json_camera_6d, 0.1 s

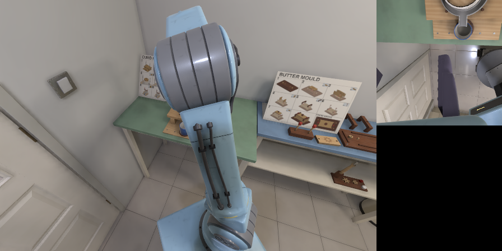R -20 -217 633, -12 36 93, 97 23 4, 72. Base. Head -23 46. Camera 677, 0 -70 -72
{"arm": {"position": [-0.020, -0.217, 0.633], "rotation": [0.201, -0.904, 0.377, 0.972, 0.233, 0.040], "gripper": 0.072}, "base": [0.000, 0.000, 0.000], "head": [-0.402, 0.801]}

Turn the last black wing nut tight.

{"done": true}
